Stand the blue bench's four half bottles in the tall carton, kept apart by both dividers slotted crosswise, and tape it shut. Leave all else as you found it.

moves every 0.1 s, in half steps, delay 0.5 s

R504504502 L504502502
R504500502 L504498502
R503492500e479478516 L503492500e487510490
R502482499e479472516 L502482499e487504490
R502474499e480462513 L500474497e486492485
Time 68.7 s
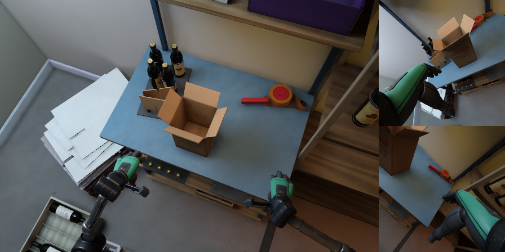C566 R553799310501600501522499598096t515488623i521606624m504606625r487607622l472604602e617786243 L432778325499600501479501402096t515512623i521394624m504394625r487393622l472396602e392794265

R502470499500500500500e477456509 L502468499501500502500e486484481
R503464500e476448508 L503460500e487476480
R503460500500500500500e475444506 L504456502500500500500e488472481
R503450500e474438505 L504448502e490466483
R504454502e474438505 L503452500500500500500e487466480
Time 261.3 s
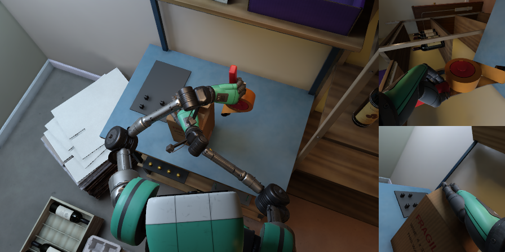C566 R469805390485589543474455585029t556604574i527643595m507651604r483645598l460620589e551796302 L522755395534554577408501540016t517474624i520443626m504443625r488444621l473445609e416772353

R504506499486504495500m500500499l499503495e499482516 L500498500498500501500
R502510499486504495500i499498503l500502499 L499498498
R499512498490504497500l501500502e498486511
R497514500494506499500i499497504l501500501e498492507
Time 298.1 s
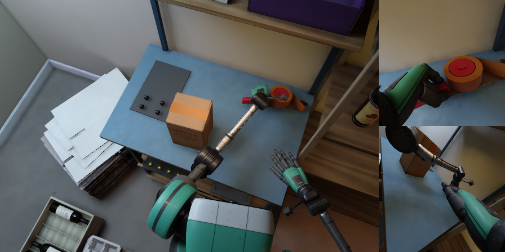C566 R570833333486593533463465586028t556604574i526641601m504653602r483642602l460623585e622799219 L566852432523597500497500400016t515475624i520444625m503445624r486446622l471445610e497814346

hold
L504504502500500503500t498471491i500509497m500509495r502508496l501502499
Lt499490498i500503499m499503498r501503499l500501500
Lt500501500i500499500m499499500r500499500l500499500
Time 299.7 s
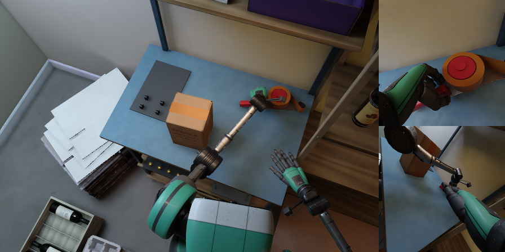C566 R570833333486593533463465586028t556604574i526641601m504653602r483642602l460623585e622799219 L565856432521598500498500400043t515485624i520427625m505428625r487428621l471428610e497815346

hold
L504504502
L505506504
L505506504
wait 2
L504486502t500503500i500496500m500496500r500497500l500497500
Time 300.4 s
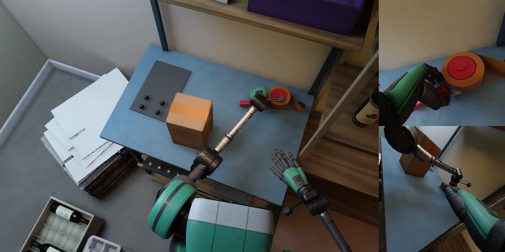C566 R570833333486593533463465586028t556604574i526641601m504653602r483642602l460623585e622799219 L565856432521598500498500400045t515483624i521424625m504424625r488422622l472420610e497815346

L504462502t500509500i500491500m500491500r500491500l500492500
L504436499t500514500i500486500m500486500r500486500l501488499e481496514
L504420495t500517500i500484500m500484500r500484500l501488497e470490527
L505412484t500517500i500483500m500483500r500487500l501489495e461486534
L506414471t500515499i500488500m500485500r500489500l499487494e456484535
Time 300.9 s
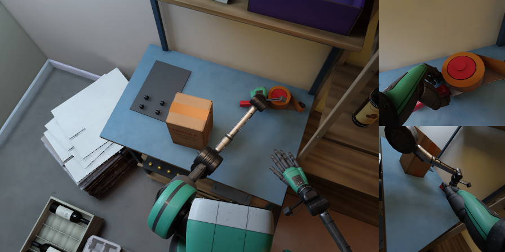C566 R570833333486594533463465586028t556604574i526641601m504653602r483642602l460623585e622799219 L565856432521598500498500400045t515483624i521424625m504424625r488422622l472420610e497815346

L507418460i500494499m500490500r500492500e463486527
L507422452t500504499i500497499r500493500e475492516
L509428451
L508434454
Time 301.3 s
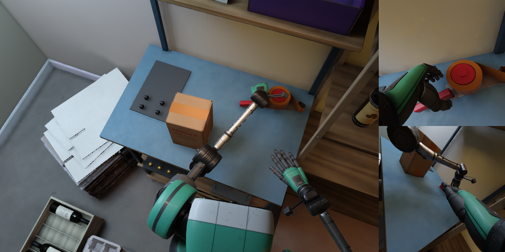C566 R570833333486593533463464586028t556604574i526641601m504653602r483642602l460623585e622799219 L565844432521598500498501400073t515497624i521409625m504409625r488408622l473408608e495812349

L507450465
L506466478
L504484489
L505496496
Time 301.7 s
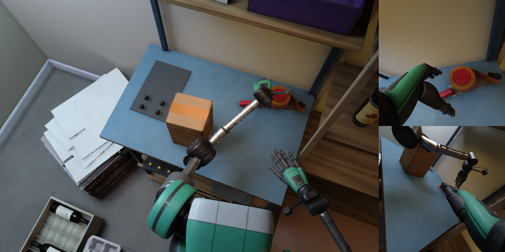C566 R570833333486594533463465586028t556604574i526641601m504653602r483642602l460623585e622799219 L565826424521598501498501400096t515512623i521399626m504394625r488395622l472396603e490809354

hold
hold
B499499500
B490498500
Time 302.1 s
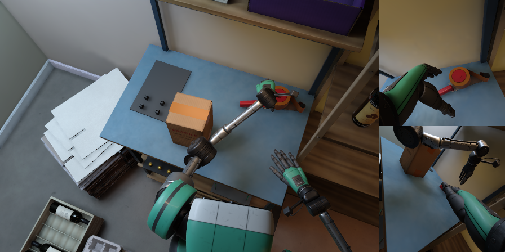C566 R570833333486593533463465586028t556604574i526641601m504653602r483642602l460623585e622799219 L566815416521598500498501400096t515512623i521396625m504394625r488393622l472396602e491808354

B476495500
B460492500
B452490499
B451489498
B459491499
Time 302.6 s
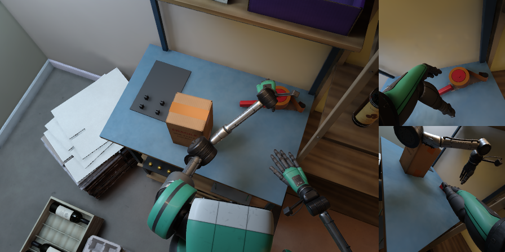C566 R570833333486594532463465586028t556604574i526641601m504653602r483642602l460623585e622799219 L566814416521598500498500400096t515512623i521396625m504394625r488393622l472396602e491807354

B476495501
hold
hold
hold
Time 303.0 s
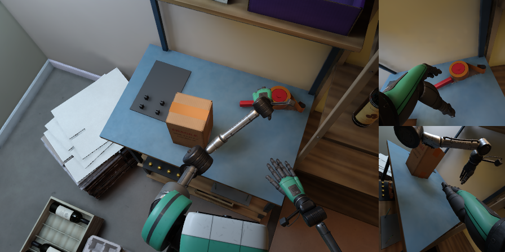C566 R564833320486594532463465586028t556604574i526641601m504653602r483642602l460623585e617799207 L560814403521598500498500400096t515512623i521396625m504394625r488393622l472396602e485807341

hold
L500494493
hold
hold
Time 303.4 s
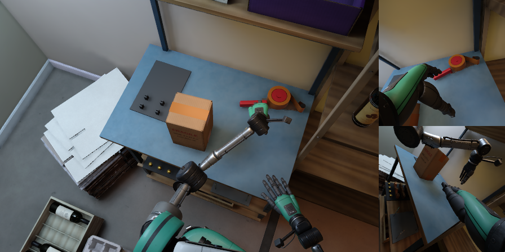C566 R560832307486593533463464586028t556604574i526641601m504653602r483642602l460623585e612799194 L556813390522598501498501400096t515512623i521396625m504394625r488393622l472396602e481807329

hold
hold
hold
hold
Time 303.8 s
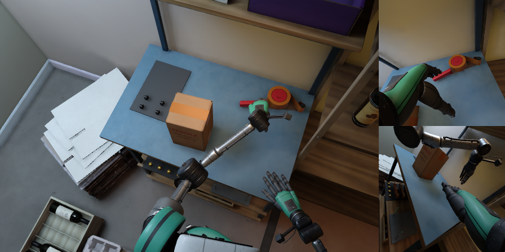C566 R560833309486593533463465586028t556604574i526641601m504653602r483642602l460623585e612799196 L556814392521598500498500400096t515512623i521396625m504394625r488393622l472396602e481807331

R504502499
hold
hold
hold
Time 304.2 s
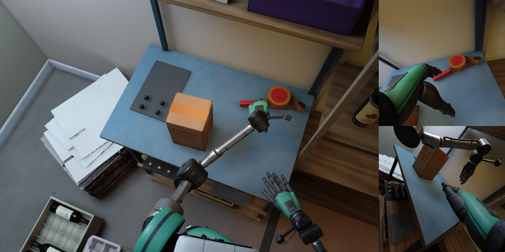C566 R560833309486594532463465586028t556604574i526641601m504653602r483642602l460623585e612800196 L556814392521598500498500400096t515512623i521396625m504394625r488393622l472396602e481807330

hold
hold
hold
hold
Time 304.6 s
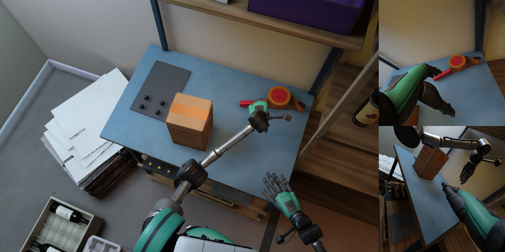C566 R560833309486593533463465586028t556604574i526641601m504653602r483642602l460623585e612799196 L556814392521598500498500400096t515512623i521396625m504394625r488393622l472396602e481807330

hold
hold
hold
hold
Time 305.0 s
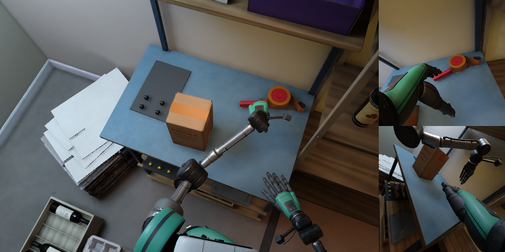C566 R560833309486593533463465586028t556604574i526641601m504653602r483642602l460623585e612799196 L556814392521598500498500400096t515512623i521396625m504394625r488393622l472396602e481807330

hold
hold
hold
hold
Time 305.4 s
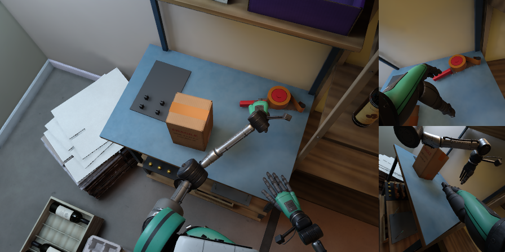C566 R560833309486594533463465586028t556604574i526641601m504653602r483642602l460623585e612799196 L556814392521598500498500400096t515512623i521396625m504394625r488393622l472396602e481807330

done
